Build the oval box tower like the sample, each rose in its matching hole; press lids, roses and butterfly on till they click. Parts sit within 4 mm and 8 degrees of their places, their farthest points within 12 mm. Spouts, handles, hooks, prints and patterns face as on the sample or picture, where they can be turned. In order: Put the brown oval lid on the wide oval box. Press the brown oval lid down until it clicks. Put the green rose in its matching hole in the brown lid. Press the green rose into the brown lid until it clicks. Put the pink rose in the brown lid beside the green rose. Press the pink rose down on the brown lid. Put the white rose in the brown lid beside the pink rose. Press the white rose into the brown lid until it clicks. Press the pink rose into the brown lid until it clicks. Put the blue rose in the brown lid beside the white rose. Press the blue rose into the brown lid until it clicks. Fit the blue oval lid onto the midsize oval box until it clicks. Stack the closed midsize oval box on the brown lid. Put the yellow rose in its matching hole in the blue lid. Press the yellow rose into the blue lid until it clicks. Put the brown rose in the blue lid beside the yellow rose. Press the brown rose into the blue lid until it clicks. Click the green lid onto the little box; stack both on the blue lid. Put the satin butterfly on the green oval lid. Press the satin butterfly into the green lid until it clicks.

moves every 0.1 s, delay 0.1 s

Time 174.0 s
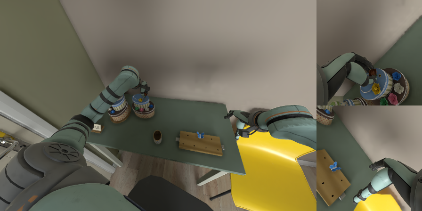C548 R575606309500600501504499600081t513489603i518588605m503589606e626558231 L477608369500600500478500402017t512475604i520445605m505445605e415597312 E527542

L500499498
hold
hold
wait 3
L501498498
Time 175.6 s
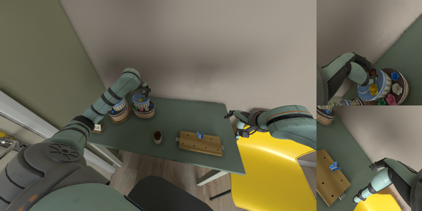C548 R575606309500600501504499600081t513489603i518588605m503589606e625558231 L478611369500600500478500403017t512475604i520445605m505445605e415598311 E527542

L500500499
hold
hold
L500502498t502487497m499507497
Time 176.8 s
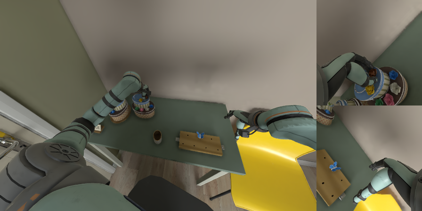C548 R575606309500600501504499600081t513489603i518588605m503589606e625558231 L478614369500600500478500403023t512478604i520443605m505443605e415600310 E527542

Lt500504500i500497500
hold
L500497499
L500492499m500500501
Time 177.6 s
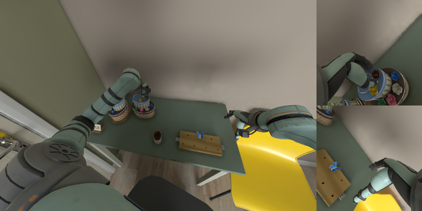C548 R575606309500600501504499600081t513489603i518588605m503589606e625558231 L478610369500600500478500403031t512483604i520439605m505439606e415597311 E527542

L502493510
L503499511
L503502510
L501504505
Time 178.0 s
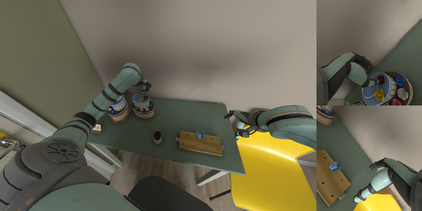C548 R575606309500600501504499600081t513489603i518588605m503589606e625558231 L479607373500600500478500403032t513483605i520439605m505439606e417595314 E527542

L500505500
L500505498
L500505499
L500505499
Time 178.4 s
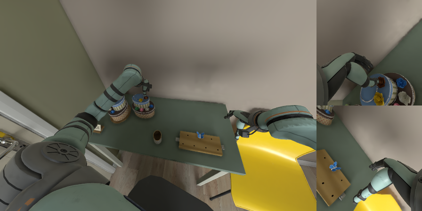C548 R575606309500600501504499600081t513489603i518588605m503589606e625558231 L479609375500600500478500403031t513483605i520439605m505439606e418596314 E527542

L500505499
L500507499
L500509500
L499509500t501501500
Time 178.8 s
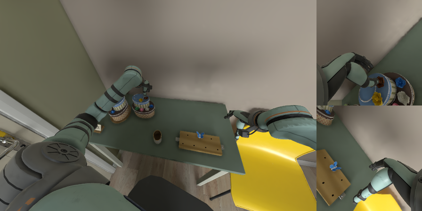C547 R575606309500600501504499600081t513489603i518588605m503589606e625559232 L479611375500600500478500403031t512482604i520439605m505439606e418597314 E527542

hold
Lt501502500
hold
Lt502502501
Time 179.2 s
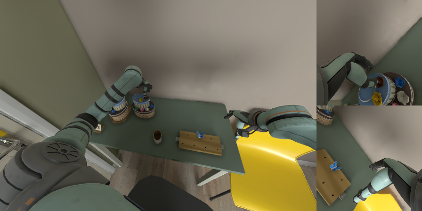C547 R575606310500600501504499600081t513489603i518588605m503589606e625559232 L479611376500600499478499403031t512482604i520439605m505439606e418597315 E527542

L499508501
L499507501
L499501500
L499496499e501502499
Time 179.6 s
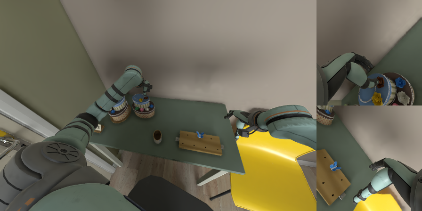C547 R575606309500600501504499600081t513489603i518588605m503589606e625559232 L479611376499600499478499403032t512483604i520439605m505439606e418597315 E527542

Lt502501501
L500498498t501500501
L500501498t500499500
L500503498
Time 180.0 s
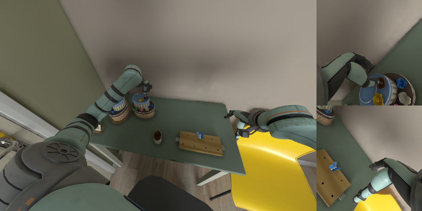C548 R575606309501600501504499600081t513489603i518588605m503589606e625558231 L479610375500600500478500403033t514484605i520439605m505439606e418597313 E527542

L500506499t499499500
L500508500t499500500
L499510501
L499512501
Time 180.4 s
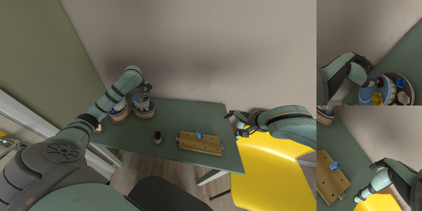C547 R575606309500600501504499600081t513489603i518588605m503589606e625559232 L479611376500600500478500403031t513482604i520439605m505439606e419598315 E527542

Lt500501500
hold
Lt500501501
hold
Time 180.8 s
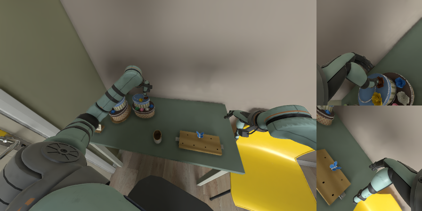C547 R575606310500600501504499600081t513489603i518588605m503589606e625559233 L479611376500600499478499403032t512483603i520439605m505439606e419598315 E527542

L498510501
L498501500
L498490500
L495474502t500501501
L489461502
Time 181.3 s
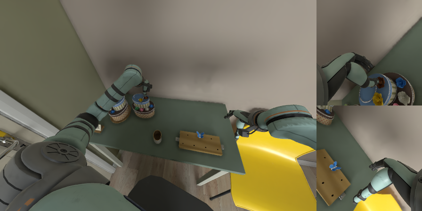C548 R575606309500600501504499600081t513489603i518588605m503589606e625558231 L479609375500600499478499403032t513483605i520439605m505439606e419597314 E527542

L478459504
L467465508501499500500t500499499e486482502
L459474512501495498500e485488497
L454483515501491498500t500501499i500498500m500498499e483492494
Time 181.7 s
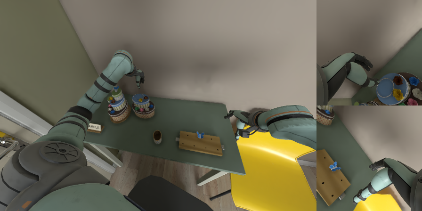C548 R575606309501600501504499600081t513489603i518588605m503589606e625558231 L470594379500600500478500402032t513483605i520439605m505439606e414588317 E527542

L452490516501489498500t500507500i500493501m500492500e484494492
L451493516501489498500t500513500i500487500m500487500e486497491
L451495515502490498500t500517500i500484500m500483500e488498491
L451498514502491498500t500519500i500482500m500482500e490500492
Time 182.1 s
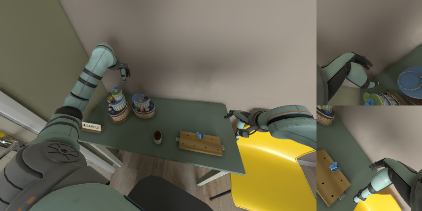C548 R575606309500600501504499600081t513489603i518588605m503589606e626558231 L449589386504600502493502400044t513488604i520432606m505432606e406585313 E527542

L451500515501491499500t500514500i500487500m500487500e492500494
L452504515501491499500e494500495
L453510515502490498500
L454516514502489498500t500501500
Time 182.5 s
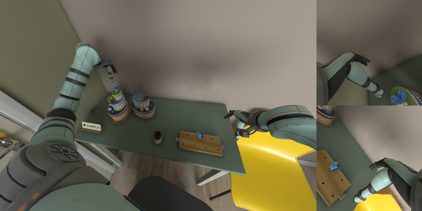C548 R575606309500600501504499600081t513489603i518588605m503589606e626558231 L428589393507600504507503400080t513507604i520414605m505414606e402585310 E527542

L459524512502490499500
L464532511501493500500
L471539509501496500500
L477544507
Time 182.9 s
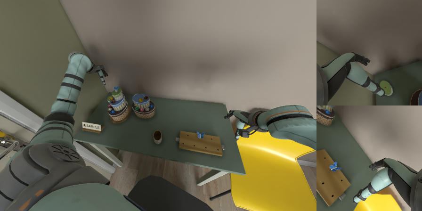C548 R575606309501600501504499600081t513489603i518588605m503589606e626558231 L410600400509599507520505402081t513508604i520414605m505414606e401587307 E527542

L483547505
L488549503
L493548501
L497544500
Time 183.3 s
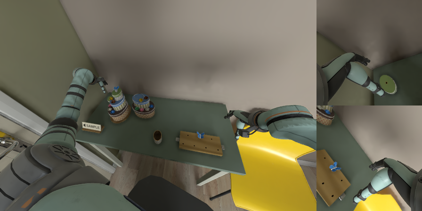C548 R575606309501600501504499600081t513489603i518588605m503589606e626558231 L401621403510599507522505402081t513508604i520414605m505414606e402593305 E527542

L499533499
L500521499
L501510499
hold
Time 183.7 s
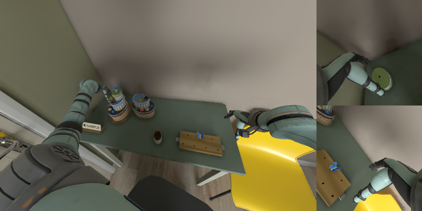C548 R575606309501600501504499600081t513489603i518588605m503589606e626558231 L400636403509599507521505402081t513508604i520414605m505414606e405598304 E527542

hold
hold
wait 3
L502503498500501500500
L503509498
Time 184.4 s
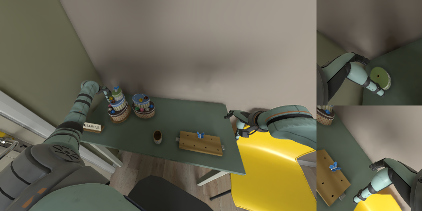C548 R575606309501600501504499600081t513489603i518588605m503589606e626558231 L400637403509599508521505402081t513508604i520414605m505414606e406598304 E527542

L502511498
L501511499
L500511499
L501509499
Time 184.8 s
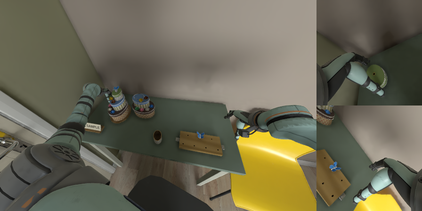C548 R575606309501600501504499600081t513489603i518588605m503589606e626558231 L401643403509599507521505402081t513508604i520414605m505414606e407599304 E527542

L501504498
hold
hold
L500498499
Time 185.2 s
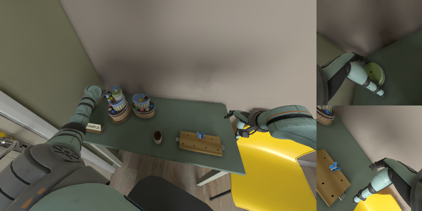C548 R575606309501600501504499600081t513489603i518588605m503589606e626558231 L401646403509599507521505402081t513508604i520414605m505414606e408600304 E527542

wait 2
Lt500498501i500501500m500502500
Lt500496501i500504500m500504500
Lt500495501
Lt500496500i500504500m500504500
Lt500497500i500504500m500504500
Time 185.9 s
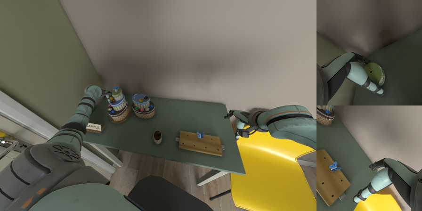C548 R575606309501600501504499600081t513489603i518588605m503589606e626558231 L401646403509599507521505402075t513504605i520418606m505417606e408600304 E527542

Lt500497500i500505500m500504500
Lt500497500i500504500m500504500
Li500504500m500504500
Lt500502500i500504500m500505500
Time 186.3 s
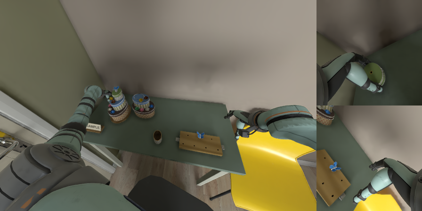C548 R575606309501600501504499600081t513489603i518588605m503589606e626558231 L401646403509599507521505402066t513501605i520423605m505421606e408600304 E527542

Li500504500m500499500
Lt500497500i499500500m500500499
Lt500488500i500502500m500503499
Lt501482500i499505500m500507499
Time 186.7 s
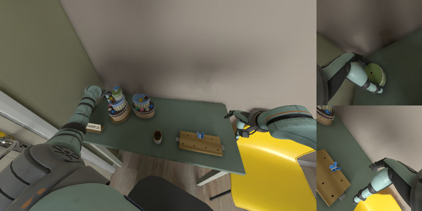C548 R575606309501600501504499600081t513489603i518588605m503589606e626558231 L401646403509599507521505402065t513502605i520425605m505422605e408600304 E527542

Lt500483500i500508500m500508499
Lt500483500i499510500m500511499
hold
hold
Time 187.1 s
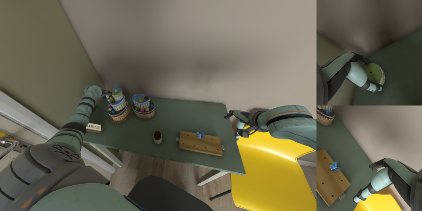C548 R575606309501600501504499600081t513489603i518588605m503589606e626558231 L401646403509599507521505402061t513499605i520426605m505423605e408600304 E527542

L501487498
L501475498
L501466499
L501458499
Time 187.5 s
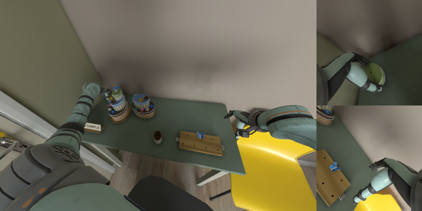C548 R575606309501600501504499600081t513489603i518588605m503589606e626558231 L401639403509599507521505402061t513499605i520426605m505424605e406599303 E527542

L502451497
L505446496
L508445495
L511445493
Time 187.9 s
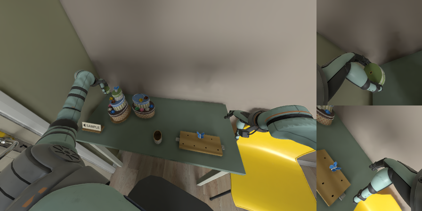C548 R575606309501600501504499600081t513489603i518588605m503589606e626558231 L402618402509599508521506402061t513499605i520426605m505424605e402594304 E527542

L516447490
L520449488e499487507
L526454485
L532461482500502500500
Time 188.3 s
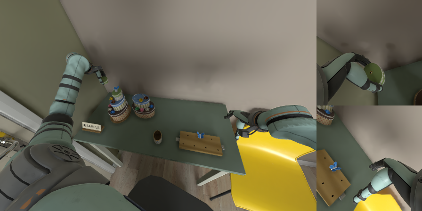C548 R575606309501600501504499600081t513489603i518588605m503589606e626558231 L410596398509599508521506402061t513499605i520426605m505424605e400587306 E527542

L538471478499509500500
L542479476499515500500
L544489475500516499500
L547497474500515499500
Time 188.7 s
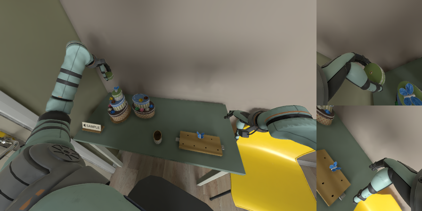C548 R575606309501600501504499600081t513489603i518588605m503589606e626558231 L426585389509599507506506400061t513499605i520426605m505424605e399584307 E527542

L548503473499514499500e505508500
L548508473499512499500e507511501
L548511474499511499500e508511501
L548513474499511499500e509511502
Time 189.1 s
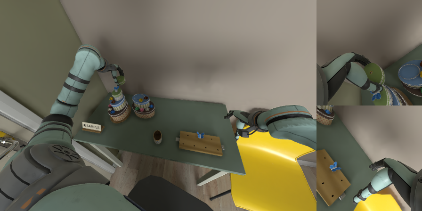C548 R575606309501600501504499600081t513489603i518588605m503589606e626558231 L447587378510599504487506401061t513499605i520426605m505424605e399587306 E527542

L548514474500511499500e511511503
L547515474500512499500e513513504
L546516474499513499500e516515504
L546518474499515499500e519517504
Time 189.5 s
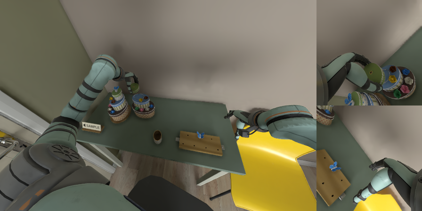C548 R575606309501600501504499600081t513489603i518588605m503589606e626558231 L467594366511599503471506405061t513499605i520426605m505424605e403592307 E527542

L544519476500515500500e520519502
L541522477500513500500e521520500
L538527478499508499500e522523496
L536532479e523526492
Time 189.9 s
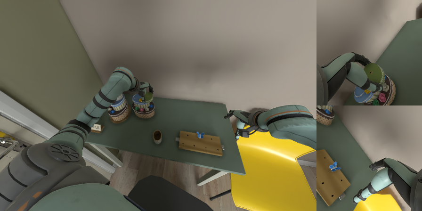C548 R575606309501600501504499600081t513489603i518588605m503589606e625558231 L485604356510599500453505412061t513499605i520426605m505424605e412599308 E527542

L530536483
L521537487
L512531492
L505522496
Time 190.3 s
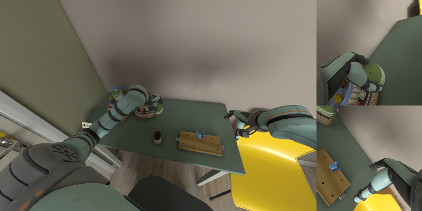C548 R575606309500600501504499600081t513489603i518588605m503589606e625558231 L497620349511599499451505413061t513499605i520426605m505424605e419610303 E527542

L501511498
hold
hold
hold
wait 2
